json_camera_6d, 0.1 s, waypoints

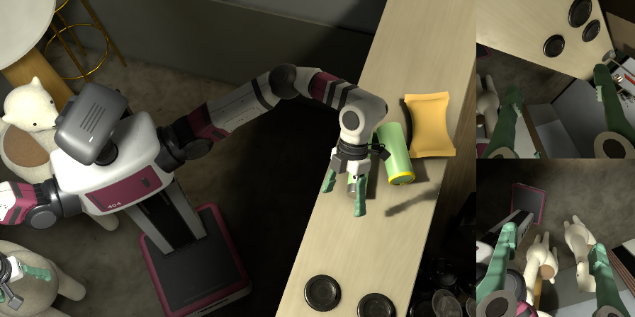R -502 296 1338, 14 42 90, -91 42 -6, 100. L 245 95 1332, -7 88 47, 53 43 -73, 100. Camera 1493, -13 -42 -90
{"right": {"position": [-0.502, 0.296, 1.338], "rotation": [0.397, 0.805, -0.440, -0.908, 0.415, -0.059], "gripper": 0.100}, "left": {"position": [0.245, 0.095, 1.332], "rotation": [0.848, -0.196, 0.492, 0.525, 0.432, -0.733], "gripper": 0.100}}

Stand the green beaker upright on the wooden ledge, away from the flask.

{"right": {"position": [-0.503, 0.296, 1.338], "rotation": [0.397, 0.805, -0.440, -0.908, 0.415, -0.061], "gripper": 0.100}, "left": {"position": [0.354, 0.065, 1.404], "rotation": [0.448, -0.448, 0.774, 0.884, 0.095, -0.457], "gripper": 0.100}}
